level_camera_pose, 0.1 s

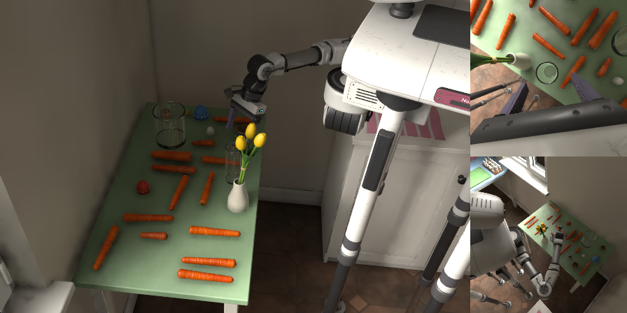R 39 961 1197, -26 94 -22, -64 0 77, 85. Base. Camera 1161, 2 67 75, 100 -3 0
R510740549474594478436500577085 B500500500

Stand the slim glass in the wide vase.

R510742549474594477435501576085
